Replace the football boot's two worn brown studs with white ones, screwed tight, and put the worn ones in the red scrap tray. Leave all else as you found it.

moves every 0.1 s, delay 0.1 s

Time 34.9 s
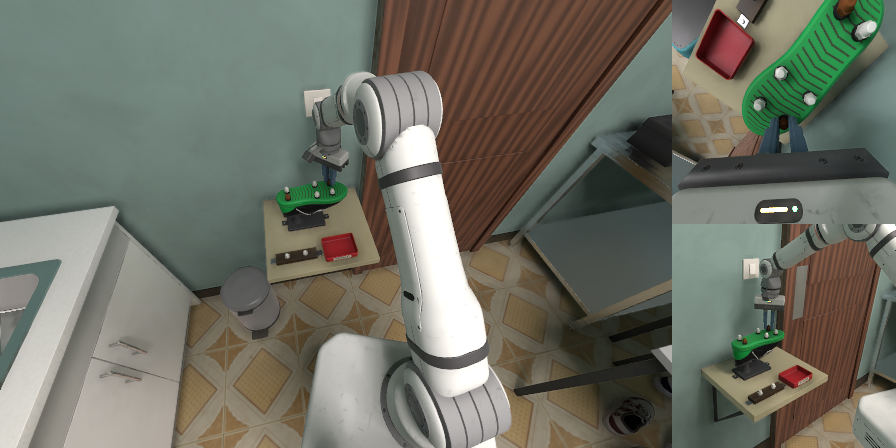C553 R490650406500600500416500554013e517548329

R500499500500500500510
R500499500500500500508
hold
R500500499
R500500499500507500500
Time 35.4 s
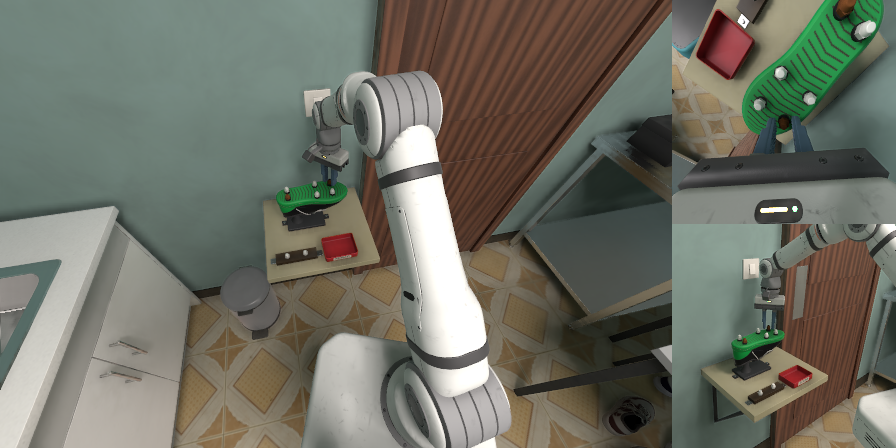C553 R490650406500600500416500554021e517548329

R500499499500523500500
R500498500500539500500
R500499500500549500500
R500500500500554500500
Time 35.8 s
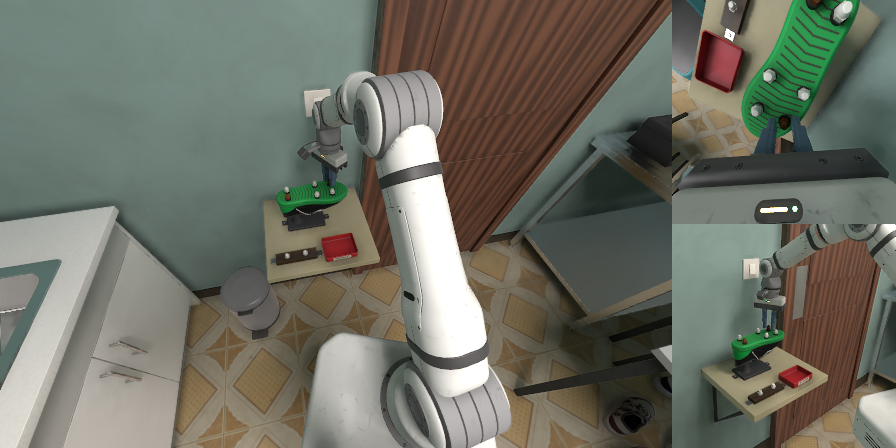C553 R490650406500600500436500577021e517547329

R500500500500557499500
R500500500499557499500
R500500500500557500500
R500501500500557500500
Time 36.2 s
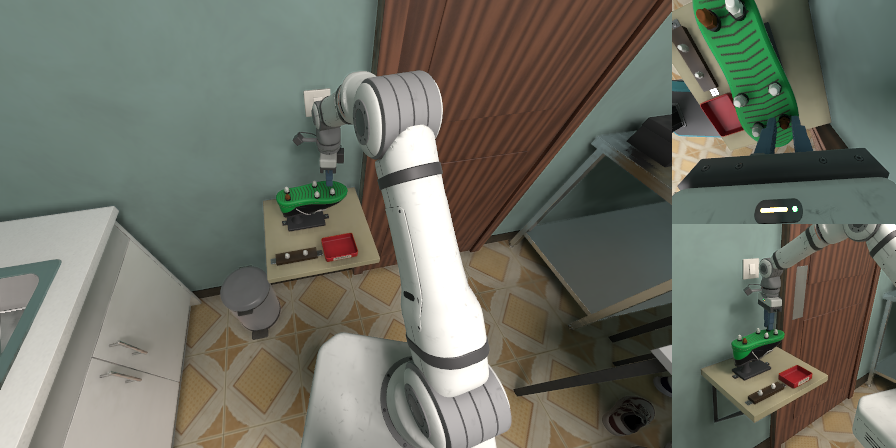C553 R490650406500600500513500599021e517548329

R500500499500556500500
R500500500500556500500
R500500500500557500500
R500500500500557499500
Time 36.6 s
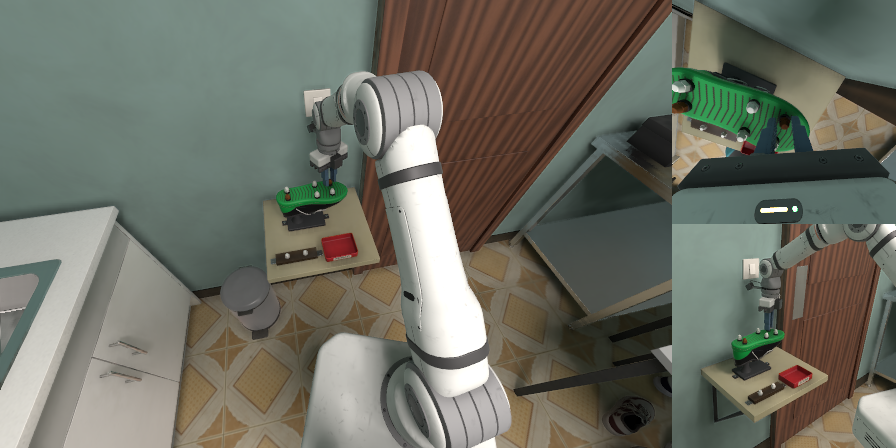C553 R490650406500600500582500557021e517548329

R500500500500556499500
R500500500500554500500
R500500499500550500500
R500499499500539500500
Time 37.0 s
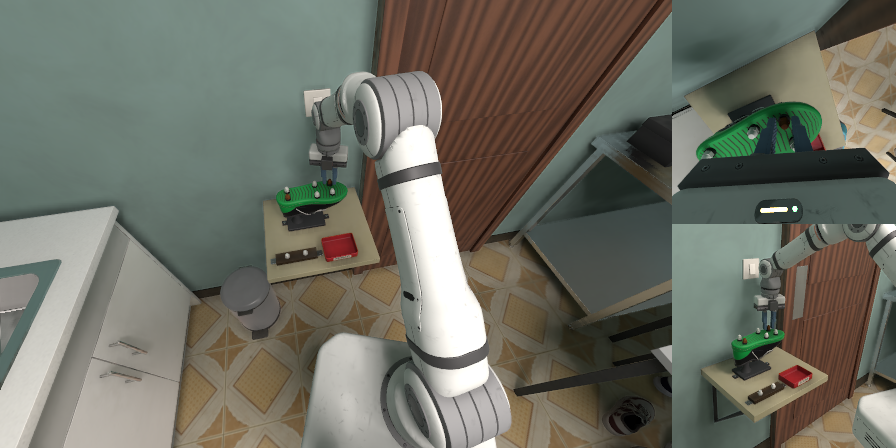C553 R490650406500600500598500479021e517548329

R500499500500521500500
hold
hold
hold
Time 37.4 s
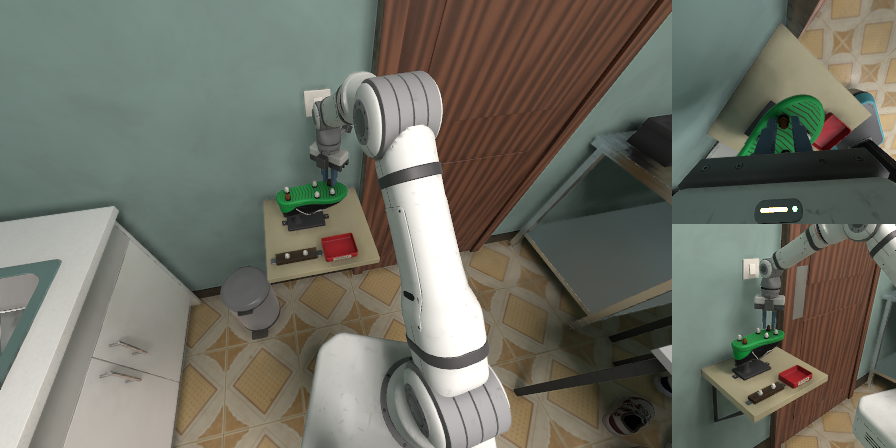C553 R490650406500600500584500445021e517548329

R500500500500500500486
hold
hold
hold
hold
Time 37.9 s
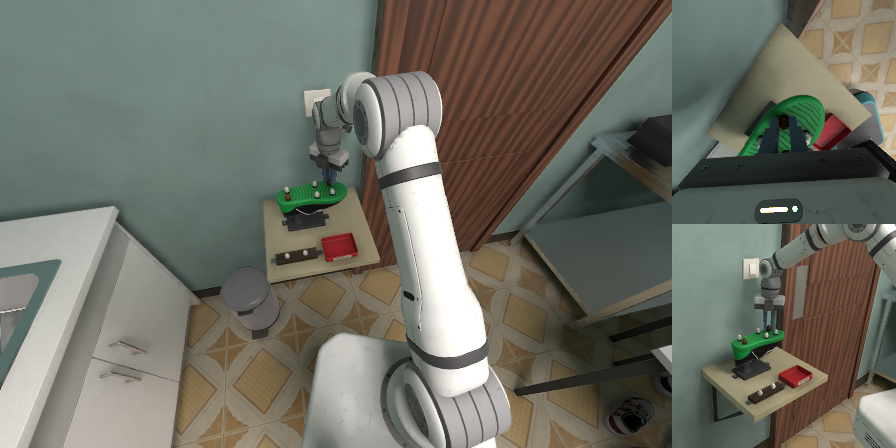C553 R490650406500600500584500445013e517548329

hold
R500500499500493500500
R500500499500477500500
R500499499500461500500
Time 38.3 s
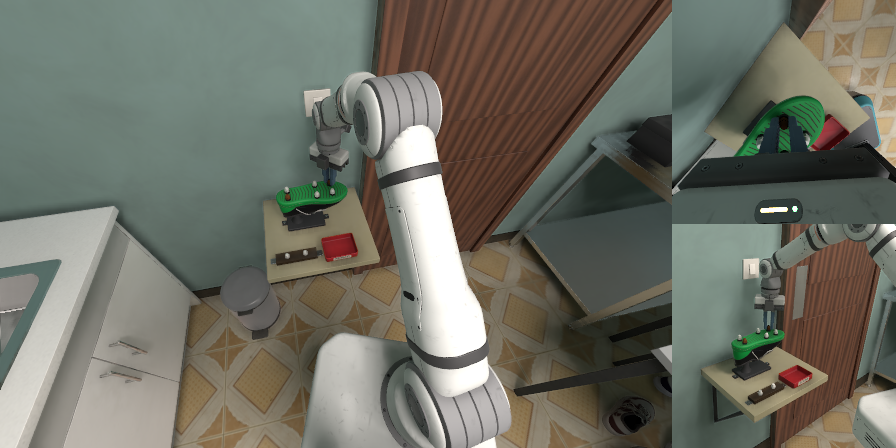C553 R490650406500600500588500452013e517548329

R500499499500450500500
R500500500500445501500
R500500500500444501500
R500500500500444500500
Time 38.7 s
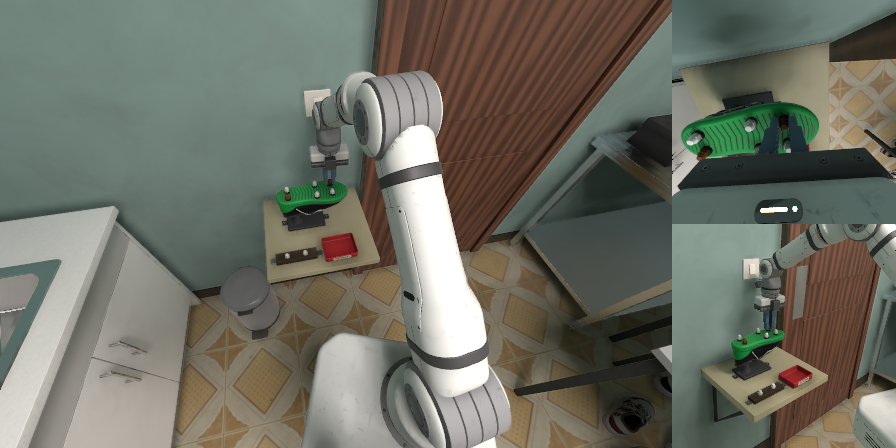C553 R490650406500600500597500524013e517548329

R500500500500443500500
R500499500500443500500
R500499499500444500500
R500499499500444500500
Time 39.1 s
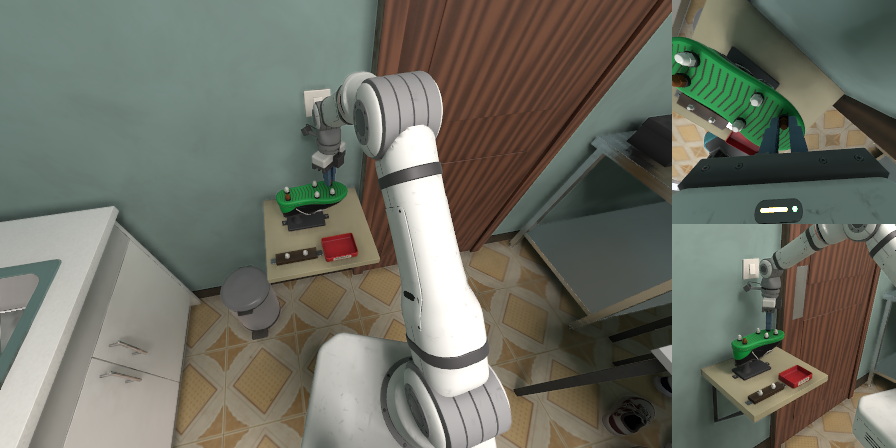C553 R491650406500600500548500588013e517548329

R499499499500443500500
R499499499500443501500
R500498499499443501500
R500498499499445500500
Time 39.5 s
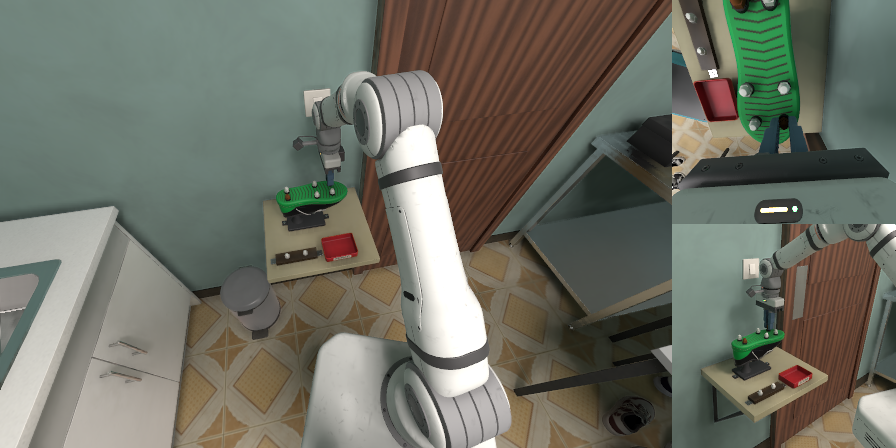C553 R490650406500600500467500594013e517547329

R499499499500451500500
R499499500500462501500
R500499500500479501500
hold
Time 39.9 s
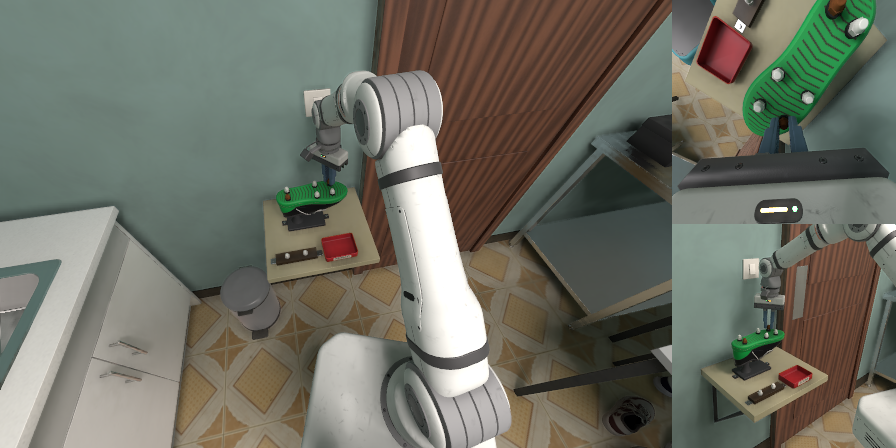C553 R490650406500600500417500556013e517547329

hold
R500492500
R501484498
R503476491
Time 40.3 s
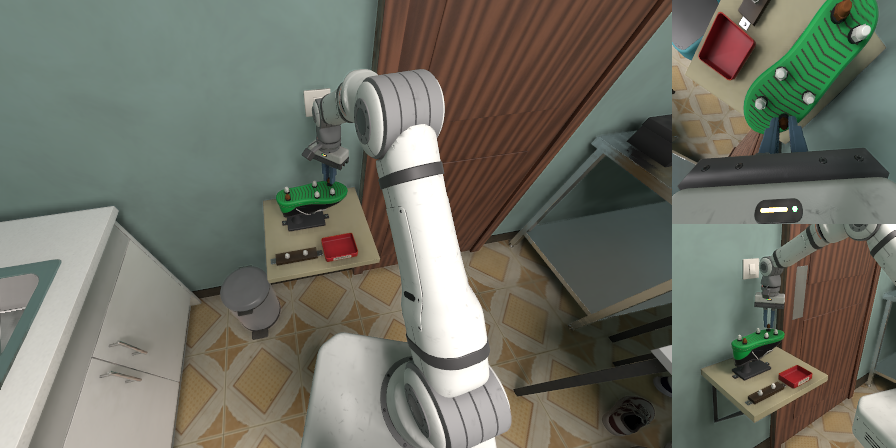C553 R490648406499600500416500554013e517547328

R507474480500501499500
R512483466500506499500
R515497454500512500500
R516512450499517500500
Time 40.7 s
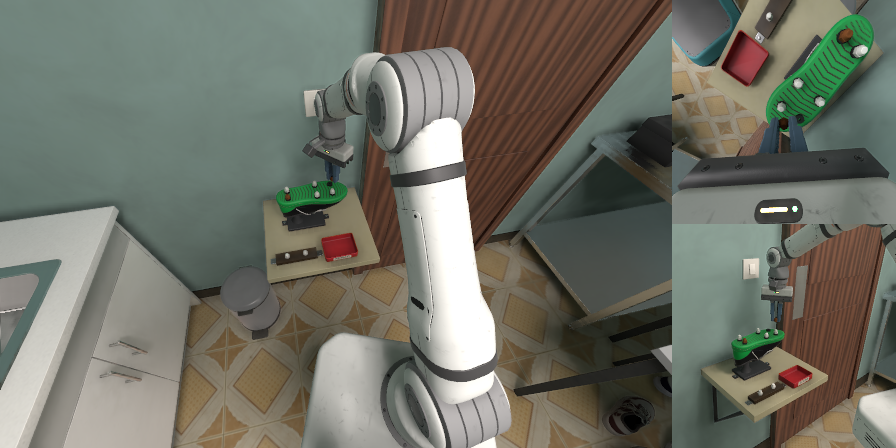C553 R494640395500600500419500559013e520538320

R516522452499520500500
R515533457500521500500
R513539462500522500500
R510545469500522500500
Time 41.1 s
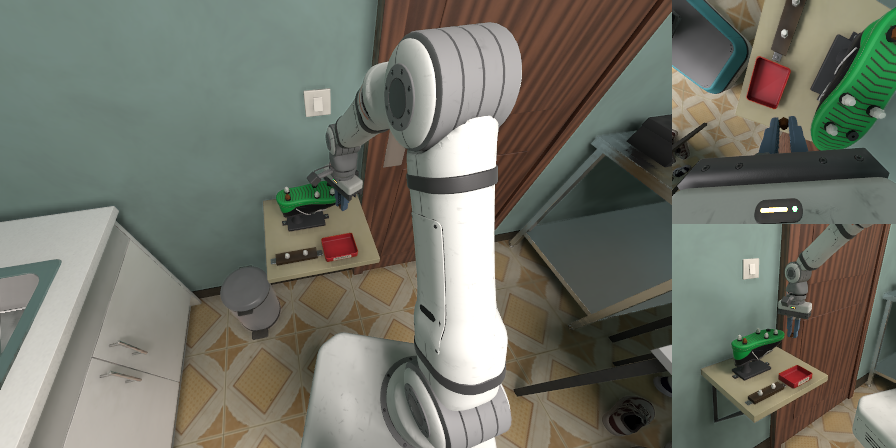C553 R501651376499600500440499580013e523530311

R508550476499521499500
R505552485499518499500
R502550492500515500500
R501540496501509500500
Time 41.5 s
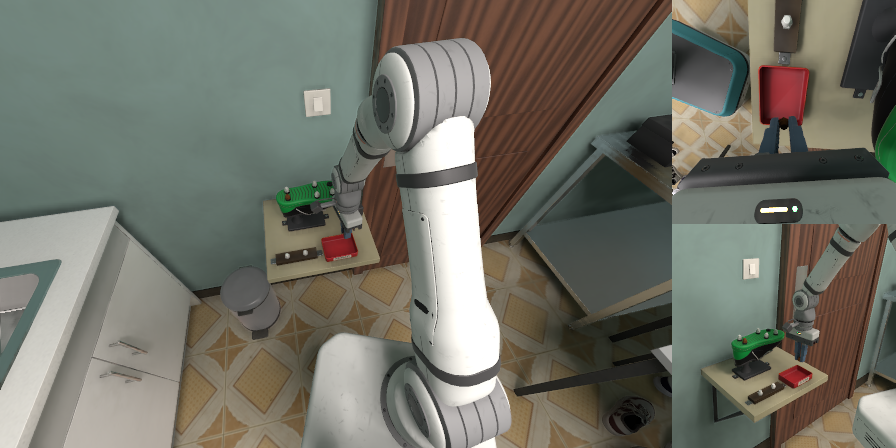C553 R504672367500600499466501594013e521535317

R501527498
R500517500
R500512501
R500506500
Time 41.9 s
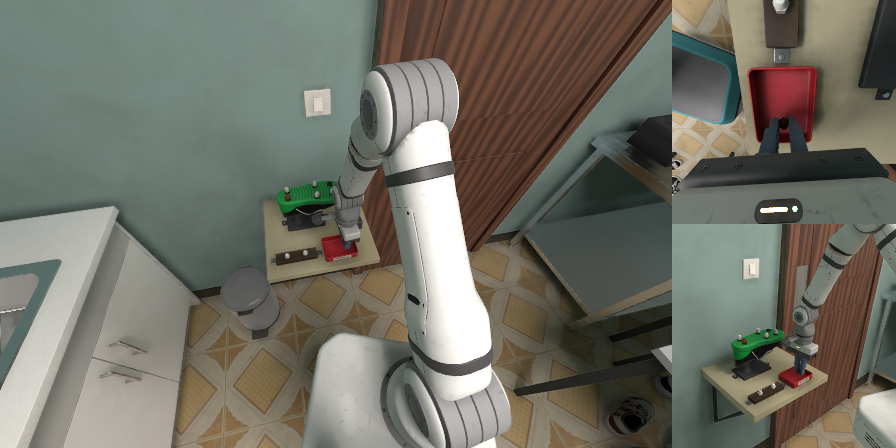C553 R504683366500600500471500596013e519542325

hold
hold
R500500500
R500500500500500500515
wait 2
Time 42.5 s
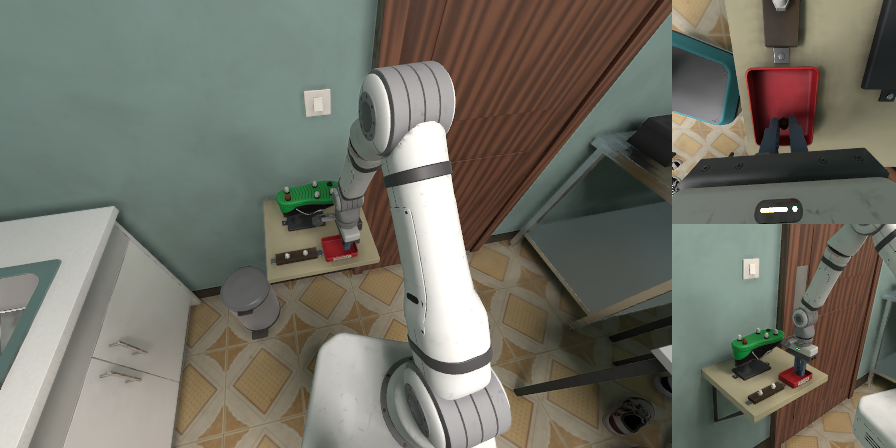C553 R504684366500600500471500596013e519543326

hold
hold
hold
hold
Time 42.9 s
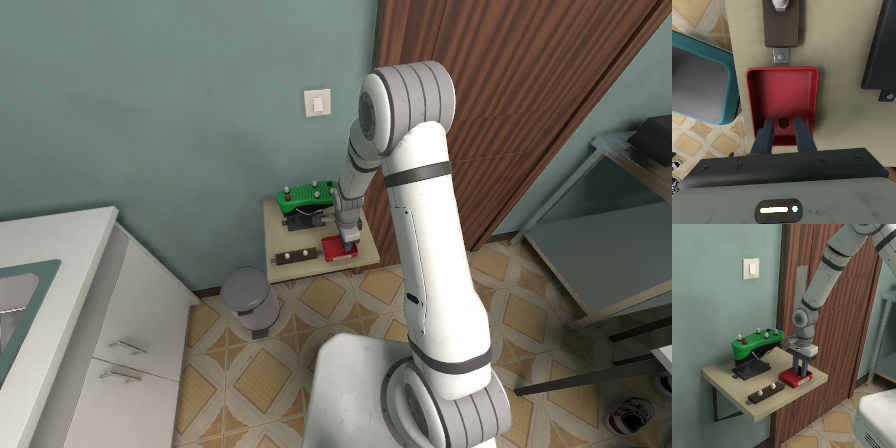C553 R504684366500600500471500596028e519543326

hold
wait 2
R500494500
R500488500
R499481499
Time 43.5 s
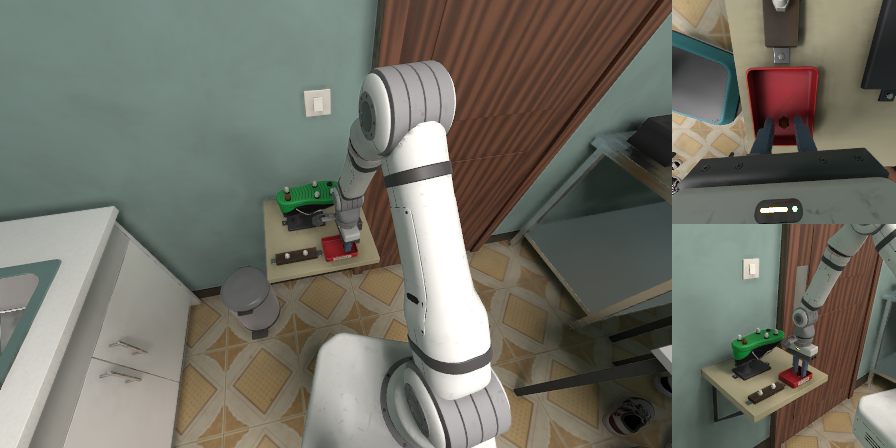C553 R504683366500600500471500596028e519543325

R497476499499502500500
R491474498500511500500
R484475497500522500500
R476478495500531500500
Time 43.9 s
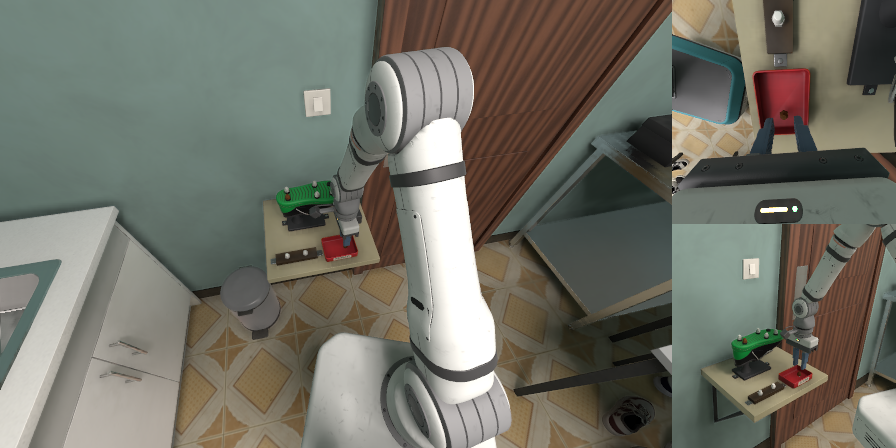C553 R503674366500600500477500597028e520537319

R471481494500537500500
R468486493500542500500
R467490493500545500500
R466494492500546500500
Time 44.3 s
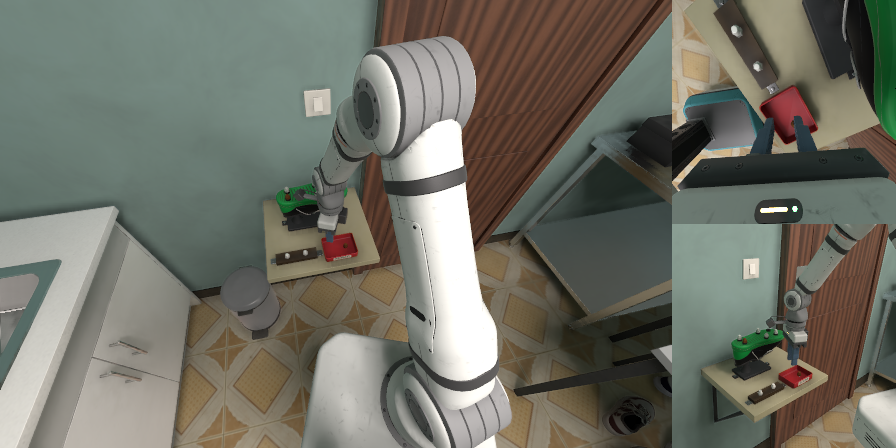C553 R491666363500600500529500596028e515534313

R465498492500545500500
R468504493500543500500
R473509494500540500500
R482513495500535501500
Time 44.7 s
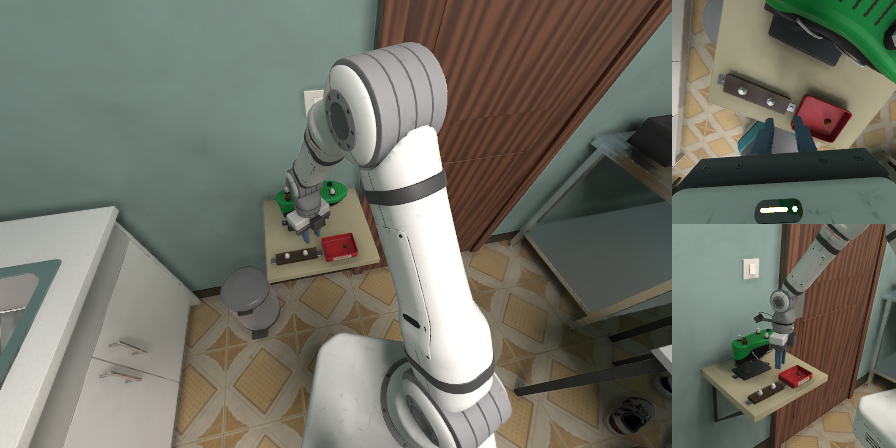C553 R477665360500600500581499558028e508535310

R489515497500528501500
R495515499500517500500
R499514500
R501511500
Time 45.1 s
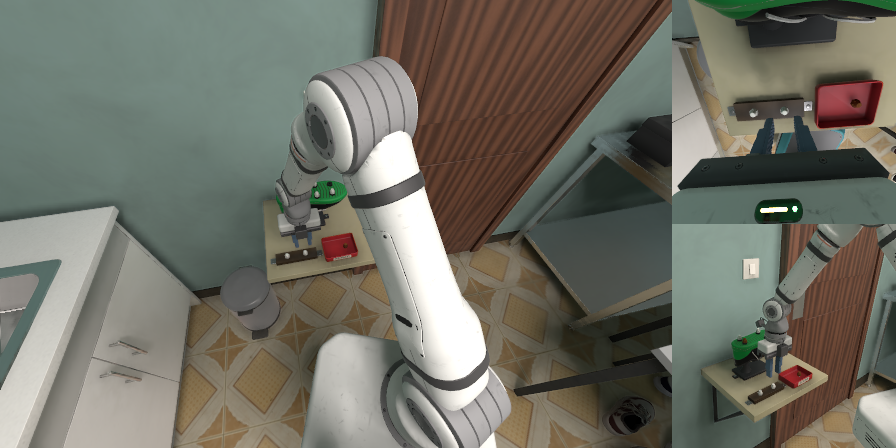C553 R471671358500600500598500521028e503539313

R501508500
R500504500
hold
hold
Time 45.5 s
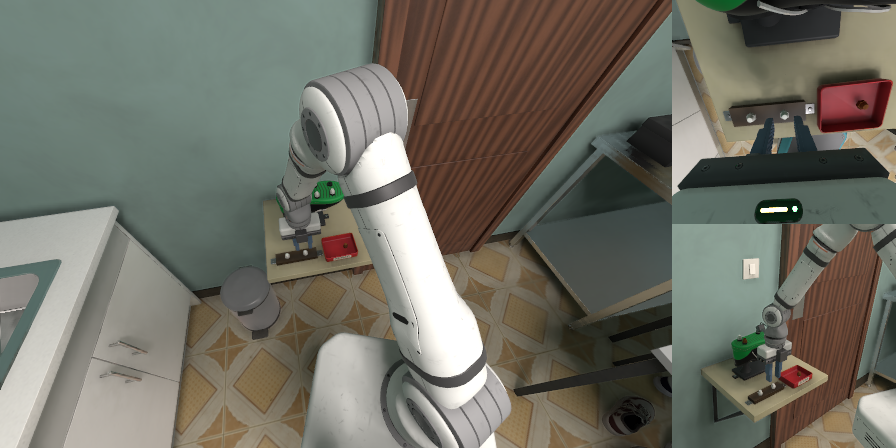C553 R471675358500600500598500520028e502541315

R500505500
R501511499
R501516499
R500517500500499501500
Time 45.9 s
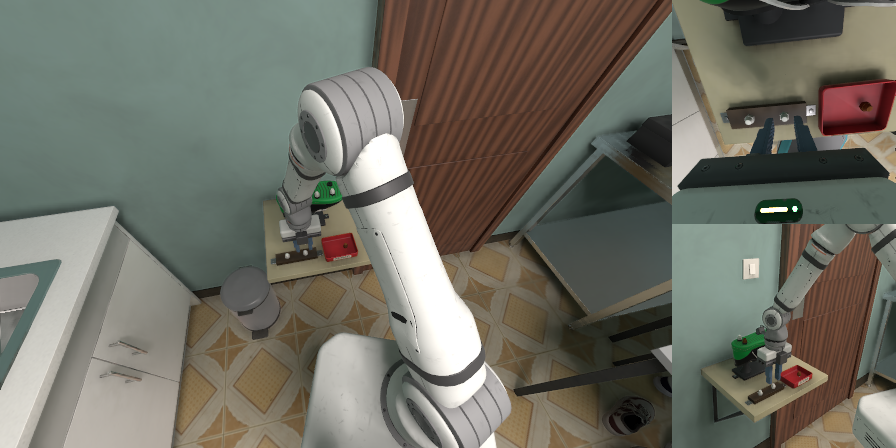C553 R472678358500600500598500521028e501542316

R500514500
R500510500500500500500
hold
hold
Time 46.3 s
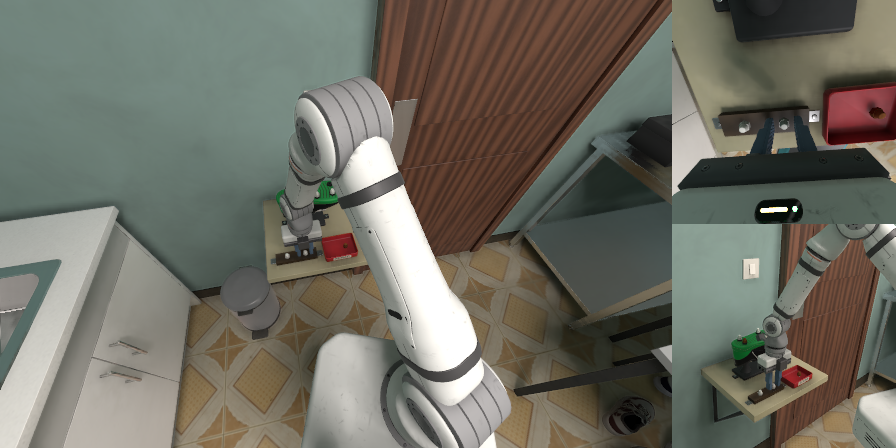C553 R472683358500600500598500521028e500545319

hold
R500500500500500500479
R500501500
hold
hold
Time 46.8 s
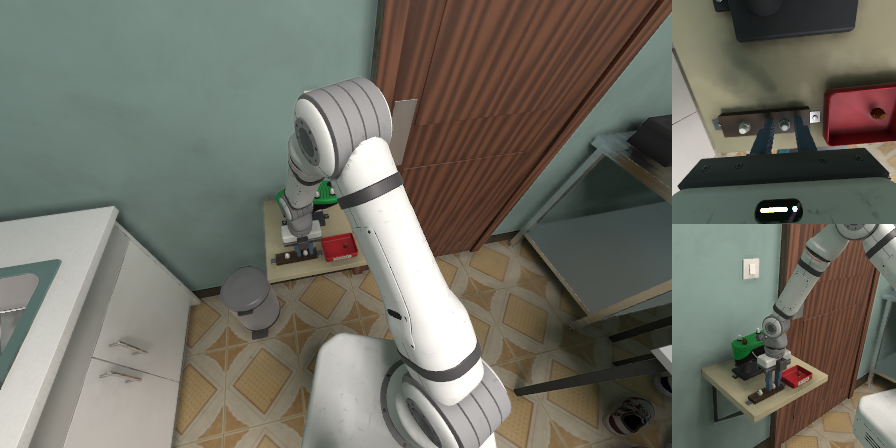C553 R471683358500600500598500521024e499546319

hold
hold
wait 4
R500496500
R500491500
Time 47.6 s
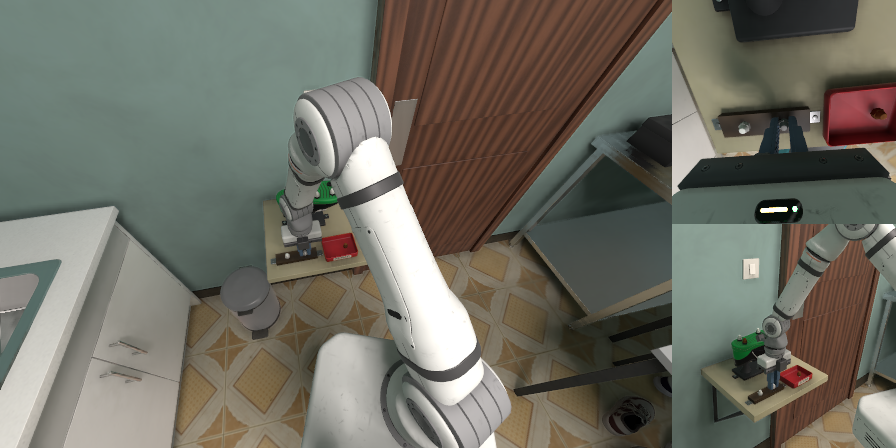C553 R472683358500600500598500521013e499546319

R501482500
R502475501500498500500
R506467504500489500500
R510462507500479500500
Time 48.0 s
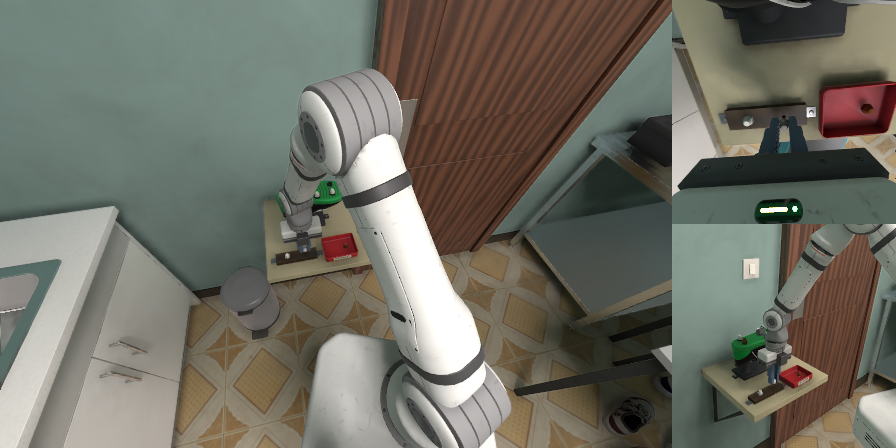C553 R472677359500600500597500522013e502542316

R514460511500470500500
R517462515500464500500
R519466520499460500500
R520469524500457500500
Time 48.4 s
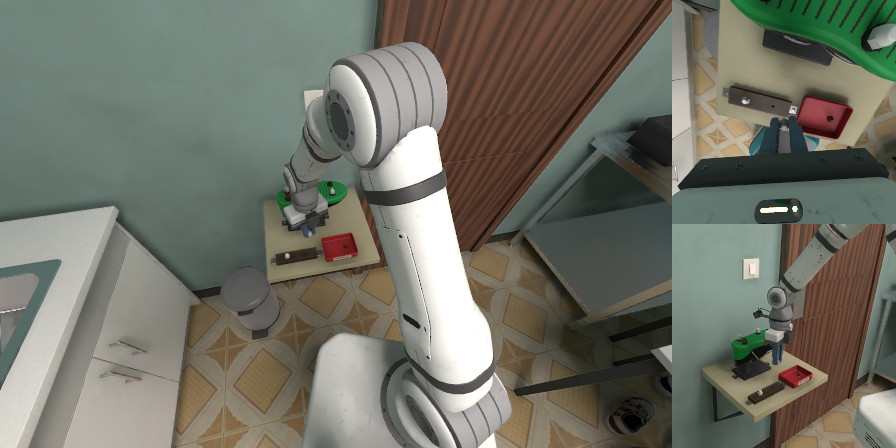C553 R477660363499600500581500559013e510534310

R520471527500453500500
R519474530500451500500
R518478534500451500500
R516481537501452500500
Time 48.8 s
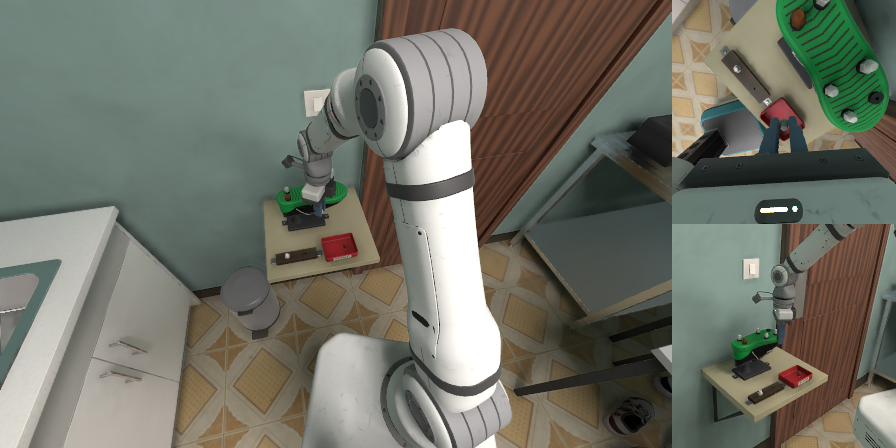C553 R486648375499600499526501597013e517531310

R512484539501453500500
R509487540500454500500
R505493541500457500500
R502498540501461500500
